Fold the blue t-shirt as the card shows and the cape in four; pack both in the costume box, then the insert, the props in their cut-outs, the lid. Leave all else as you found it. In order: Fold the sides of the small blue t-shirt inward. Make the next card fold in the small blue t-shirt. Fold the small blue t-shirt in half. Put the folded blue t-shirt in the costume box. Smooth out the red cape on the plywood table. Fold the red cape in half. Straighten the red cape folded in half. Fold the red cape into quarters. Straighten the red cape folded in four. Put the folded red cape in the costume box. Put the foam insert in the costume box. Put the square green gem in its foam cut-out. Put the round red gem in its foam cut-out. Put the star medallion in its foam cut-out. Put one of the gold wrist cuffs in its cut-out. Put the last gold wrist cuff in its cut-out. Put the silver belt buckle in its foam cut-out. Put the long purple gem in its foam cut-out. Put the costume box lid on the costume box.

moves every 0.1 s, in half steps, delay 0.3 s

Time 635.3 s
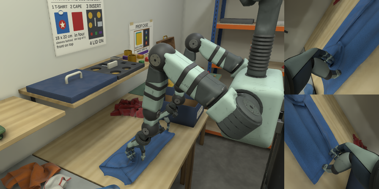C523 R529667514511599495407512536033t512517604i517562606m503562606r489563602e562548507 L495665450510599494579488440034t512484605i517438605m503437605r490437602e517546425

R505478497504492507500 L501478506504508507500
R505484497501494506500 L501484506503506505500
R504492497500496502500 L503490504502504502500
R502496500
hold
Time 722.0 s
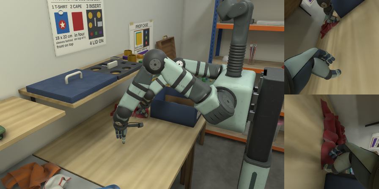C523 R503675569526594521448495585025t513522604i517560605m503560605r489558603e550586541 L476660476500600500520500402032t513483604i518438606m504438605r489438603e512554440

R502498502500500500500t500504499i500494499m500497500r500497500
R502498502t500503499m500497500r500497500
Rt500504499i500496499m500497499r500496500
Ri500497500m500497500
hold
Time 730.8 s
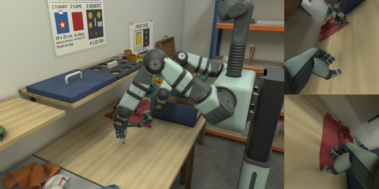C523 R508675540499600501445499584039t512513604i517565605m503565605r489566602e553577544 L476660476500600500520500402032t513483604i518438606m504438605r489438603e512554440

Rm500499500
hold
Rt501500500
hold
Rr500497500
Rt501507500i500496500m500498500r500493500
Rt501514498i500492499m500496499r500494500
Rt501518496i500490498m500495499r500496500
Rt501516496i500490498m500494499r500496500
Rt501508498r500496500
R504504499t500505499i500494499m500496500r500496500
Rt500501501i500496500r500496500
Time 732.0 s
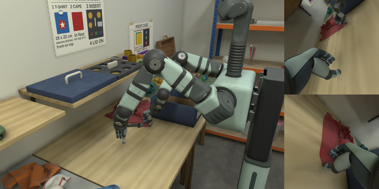C523 R508675541499600500446499584023t513525603i517559604m503561604r490560602e553577544 L476660476500600500520500402032t513483604i518438606m504438605r489438603e512554440

R504504499t500497502i500499501m500499501
Rt500495502m500499501r500496500
R504506499t500495502
Rt499495502i500501501r500497500
Ri500502501m500500501r500499500
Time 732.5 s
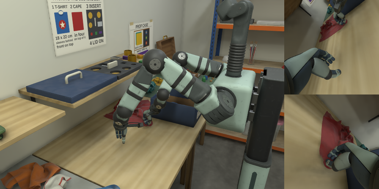C523 R508675541499600501446499584010t513531602i517552604m503555604r490553602e553577544 L476659476500600500520500402032t513483604i518438606m504438605r489438603e512554440

Rt499494501i500503501m500501501r500502500
R505506497t500494502r500504500
Rt500494502i500504501r500505500
Rt500496501i500503501r500501500
R504506499t500503499i500498500m500499500r500496500
Rt501509497i500494498m500497499r500495500
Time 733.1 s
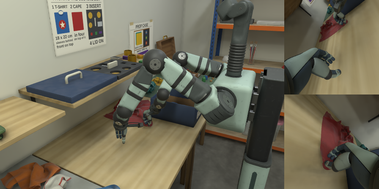C523 R508675541499600500446499584013t513528603i517553605m503555605r490554602e553577544 L476660476500600500520500402032t513483604i518438606m504438605r489438603e512554440

R504504499t502514496i500492498m500496499
Rr500498500
R504504499i500496499m500498500
Rt500504498i500496499m500498500r500498500
Rm500498500r500498500
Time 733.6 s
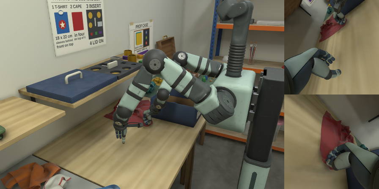C523 R508675541499600500446499584000t514539601i517547603m503551603r490550602e553577544 L476660476500600500520500402032t513483604i518438606m504438605r489438603e512554440

R504506497t500503499r500498500
Rt500501500i500497499
Rt500500501i500498500r500499500
Rt500498501i500500501m500501501r500499500
Rt500503499i500497499m500499500r500499500
Rt501508497i500495499m500498500r500499500
Rr500499500
R506504499m500498500
Rt501507497i499495498r500499500
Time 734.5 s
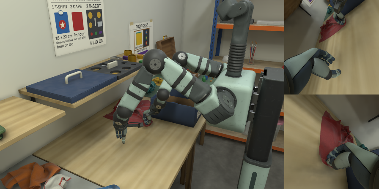C523 R507675541499600501446499584000t513538601i518546603m503548603r490546602e553578544 L476660476500600500520500402032t513483604i518438606m504438605r489438603e512554440

Ri499494498m500498500r500498500
R504506499
Rt502507497
Ri500493498
Rt502508497
Rm500499499
R505504497m500498499r500499500
R505500497500498498500
R507490494
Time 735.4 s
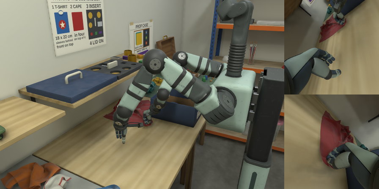C523 R508675541499600500446499584000t512540601i518545604m503546604r490544602e553577544 L476659476500600500520500402032t513483604i518438606m504438605r489438603e512554440

R509478494500496498500t502508497
R514472491498492498500i499492497
R520472486498488498500
R527478480497484496500t500493503i500500501m500502502r500499500
R519488484t500497503i500497501m500498502r500495500
Ri500496500r500499500
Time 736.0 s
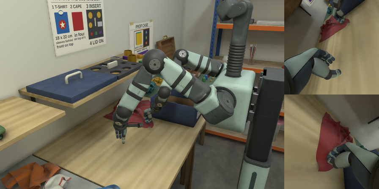C523 R510671539501600499442501581000t512540602i517546605m503545603r490543602e555572545 L476660476500600500520500402032t513483604i518438606m504438605r489438603e512554440

hold
Rt501506498i500494498m500498499 Lt500501500
R504496501t501503498i500497499m500501499r500504500 Lt500504500i500496500m500496500r500496500
R504494501500498500500t501494499i500505500m500507500r500510501
R502490502t501486500i500512500m500509500r500512500 L504496501500498500500
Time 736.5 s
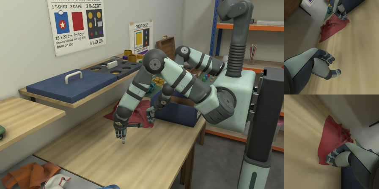C523 R512669536502600499437502578000t512536605i517544606m503544606r490541602e556570545 L476660476500600500520500402032t513483604i518438606m504438605r489438603e512554440

R502484502500496502500t501485500i500514500m500511500r500513500 L505496503500496500500
R505476503500494502500m500509500r500507499 L506498507500496500500t500501500
R507472505500494502500t500495500r500505500 L506498511500496502500
R510466508500492502500 L509498516500494502500
R511458512500492502500t500501500i500499499m500499500r500501500 L511496524500492500500
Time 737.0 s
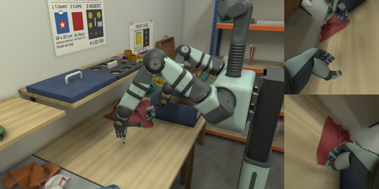C523 R513666536502600499435502576018t513524604i518555606m503554605r489555602e557567546 L476659477501600500522500402039t513486604i518434606m504435605r489434603e513553441

R513452516500490502500t500497500i500502499m500502500r500503500 L515496532500492500500t500504500i500496500m500496500r500496500
R516452517502488502500t500494500i500506500m500506500r500506500 L517498535500490500500t500507500i500493500m500493500r500492500
R519448523500486502500t500490500i500510500m500510500r500509500 L522500549500482500500t500507500m500493500
R525440532500482500500t500492500i500508500m500508500r500508500 L527500564500472502500
R531436543500480500500 L535500583500468502500
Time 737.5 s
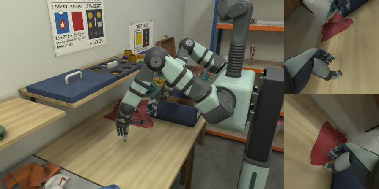C523 R515655539500600500429500570026t513520604i518558605m503558605r489559602e565558552 L478659483500600500528500404044t513489604i518432606m504433605r489432603e514552446

R538436547500478500500 L542500598500466500500
R539444551500478500500e586480574 L543502600498464500500
R539452551500478500500e586494574 L541504594500464500500i500499500
R536466548500480500500t500497500i500503500m500503500r500503500 L537506584500470500500t500504500i500496500m500496500r500496500e543510571
R533478544500482500500t500493500i500507500m500507500r500506500 L533508571500474500500t500505500i500495500m500495500r500495500e521514543
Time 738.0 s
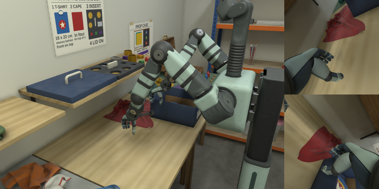C523 R522639549500600500417500556044t513511604i518568605m503568605r489568602e585548568 L487660504500600500554500416054t513494604i518427606m504427605r489427603e524549466

R531486543500484498500t500490500i500510500m500510500r500509500 L529510562502476500500e506520527
R531486543502484500500 L526512558502478500500e497526525
R531488541502484500500r500505500 L525514554500478502500e491532526
R531490541500484500500r500502500 L524516550500478502500e489538527
R528494539500486500500 L521516543500480500500e489540525
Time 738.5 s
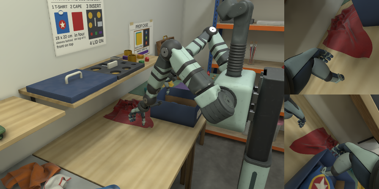C523 R532633562500600500409500541060t513504604i518576605m503576605r489576602e606551584 L496662525500600500574500432063t513499604i518423606m504422605r489422603e530553478

R525494534500488500500 L517516533500484500500e490538522
R519494525500490500500 L513514522500486500500e492534520
R516496519502492500500 L509510516500488500500e495528517
R511498514502494500500 L506506511e496520511
R507498507 L505504505500496502500e493516506
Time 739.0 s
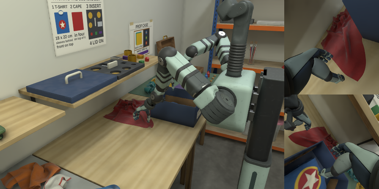C523 R539631573500600499404500528065t513501604i518578605m503578605r489579602e622559592 L502667537500600500585500447064t513499604i518423606m504422605r489422603e528563484

R504498501 L502502502e494510501
hold
hold
hold
hold
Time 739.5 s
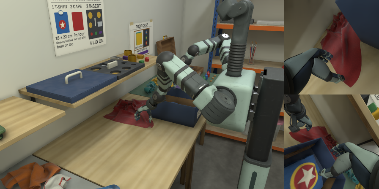C523 R541631576500600500403500524065t513501604i518578605m503578605r489579602e626561593 L503669540500600500588500452064t513499604i518423606m504422605r489422603e527566486

hold
R499500494 L499498496
L499498494
R499498494
hold
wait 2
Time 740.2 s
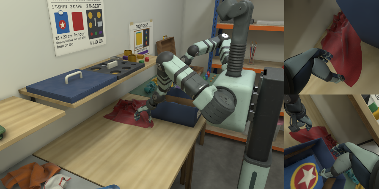C523 R541631576500600500403500525065t513501604i518578605m503578605r489579602e625561593 L503669539500600500588500452064t513499604i518423606m504422605r489422603e527566485

L500504500
L500510500e485518499
L500516500500500498500e481524498
L500518498e484526499
L500516500
L500512500
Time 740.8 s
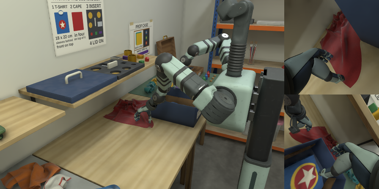C523 R541631576500600500403500525065t513501604i518578605m503578605r489579602e625561593 L502671540500600500588500452064t513499604i518423606m504422605r489422603e525568485

hold
L502502498
hold
hold
hold
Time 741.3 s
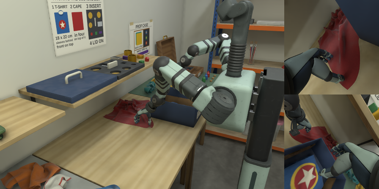C523 R541631576500600500403500525065t513501604i518578605m503578605r489579602e625561593 L502674540500600500588499452064t513499604i518422606m504422605r489422603e523571486

L502500498
L502504498
L500506498
L500504498
L502504498
L501504496
L501504496
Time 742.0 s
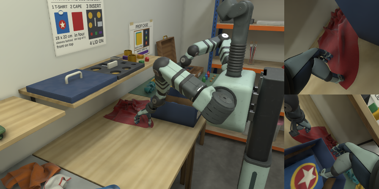C523 R541631576500600500403500525065t513501604i518578605m503578605r489579602e625561593 L502675540500600500588500452064t513499604i518423606m504422605r489422603e523572486

L502506498
hold
hold
hold
Lm499499501
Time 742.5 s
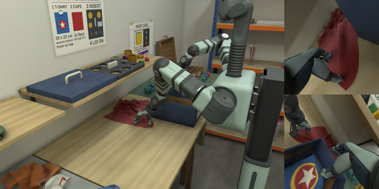C523 R541631576500600500403500525065t513501604i518578605m503578605r489579602e625561593 L502676540500600500588500452064t512499604i518423606m504422605r489422603e523573487

Li500499500
hold
Lm500498501
L501506496t501500500
Lt501498501m500501501r500501500
Lt500498500r500503500
L501504496t500492500i500503500m500502500r500505500
Lt501485500i500507500m500504500
Lt501481499i500509500m500506500r500503500
Lt501482499i500509500m500507500r500504500
Lt501484498i500509500m500509500r500506500
Lt500492498i500508499m500509499r500509500
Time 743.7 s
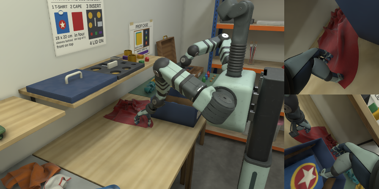C523 R541631576500600500403500525065t513501604i518578605m503578605r489579602e625561593 L502676541500600500588500452058t513494605i518425606m503424605r489426603e523573486

Lt500498499r500508500
L505506495t499504501i500503500m500502500r500504500
Lt499510502i500498501m500498501r500498500
Lt499513502i500497501m500496501r500495500
Lt500511501i500497500m500496501
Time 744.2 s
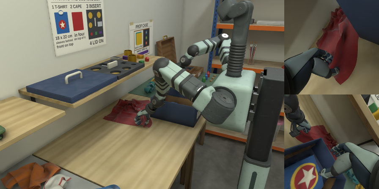C523 R541631576500600500403500525065t513501604i518578605m503578605r489579602e625561593 L502676541500600500588500452027t513475603i518435605m503436604r489435603e523573486

Lt500510500i500497499m500496500
Lt500508500i500497500
L504504497t500507500i500498500
L504504497t500501500i500502500m500501500r500502500
Lt500494500m500501500r500505500
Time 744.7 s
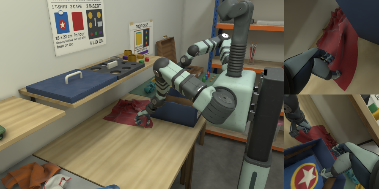C523 R541631576500600500403500525065t513501604i518578605m503578605r489579602e625561593 L502675540500600500588500452041t513487604i518433605m503433605r489432603e523573486

Lt501486499i500506500m500503500
Lt501480497i500509499m500504500
L501506496t501482497i500509499m500505500r500502499
Lt501486497i500509499m500506500r500504500
Li500507499m500506499r500506500
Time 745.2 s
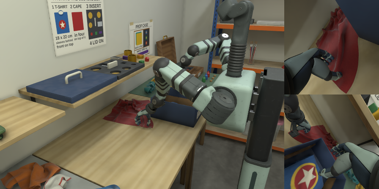C523 R541631576500600500403500525065t513501604i518578605m503578605r489579602e625561593 L502676540500600500588500452037t513484604i517435605m503434605r489436603e523573486

Li500506499m500505500r500506500
Lt500497500i500505499m500504500r500506500
L504504497i500504500
L504506497t500500501i500502500r500503500
Lt499503501i500500501m500501501r500503500
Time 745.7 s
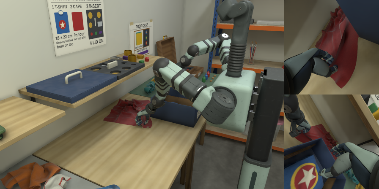C523 R541631576500600500403500525065t513501604i518578605m503578605r489579602e625561593 L502676540500600500588500452011t514467601i517446604m504442604r489443602e523573486

Lt500502501i500501501m500501501r500503500
hold
Lt500499500i500502500m500502500r500502500
Lt500492498i500505499m500503500
L505506495t501491497i500506498m500504499
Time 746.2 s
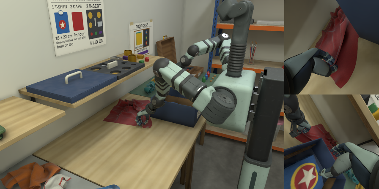C523 R541631576500600500403500525065t513501604i518578605m503578605r489579602e625561593 L502676540500600500588500452009t514468602i517448604m504445604r489448602e523573486

Lt501492497r500502500
Lt501494498i500505499m500503500
L504504497
Lt500494498r500501500
L504506497t500493497i500506498m500502499r500502500
